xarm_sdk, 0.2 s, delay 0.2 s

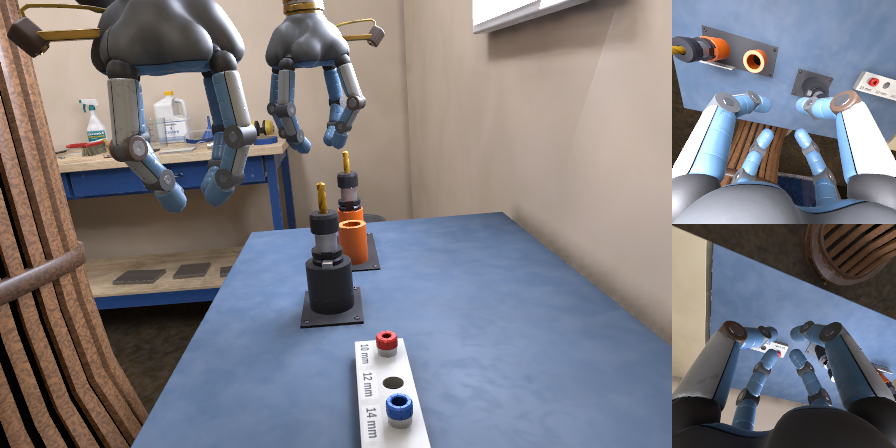R 513 -190 243, 0 0 -100, 13 99 0, 32, tips 0 -26 179, 26 0 179, 0 26 179, -26 0 178. L 524 137 246, 0 0 -100, 97 -23 1, 55, tips 0 37 178, 38 0 179, 0 -37 179, -37 1 179. Camera 795 -589 330, -31 91 -28, 95 30 -9
right.set_servo_cartesian([512.8, -189.7, 242.7, 180.0, 0.0, 172.7])
right.set_gripper_position(141)
right.move_thumb(0.0, -26.0, 178.7)
right.move_index(26.2, 0.1, 178.9)
right.move_middle(-0.2, 25.9, 178.8)
right.move_ring(-26.4, -0.2, 178.5)
left.set_servo_cartesian([524.1, 137.0, 246.0, 179.7, 0.0, 77.0])
left.set_gripper_position(239)
left.move_thumb(0.0, 37.3, 178.5)
left.move_index(37.7, -0.2, 179.1)
left.move_middle(-0.2, -37.3, 178.9)
left.move_ring(-37.3, 0.6, 178.8)

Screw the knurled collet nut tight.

right.set_servo_cartesian([512.2, -188.8, 242.9, 180.1, 0.0, 172.7])
right.set_gripper_position(143)
right.move_index(26.6, 0.1, 178.6)
right.move_middle(-0.2, 26.2, 178.9)
right.move_ring(-26.5, -0.2, 178.5)
left.set_servo_cartesian([510.2, 177.3, 257.0, 180.2, 0.0, 92.1])
left.set_gripper_position(241)
left.move_thumb(0.0, 37.0, 178.6)
left.move_index(38.1, -0.1, 179.2)
left.move_middle(-0.1, -37.7, 179.1)
left.move_ring(-37.7, 0.5, 178.9)
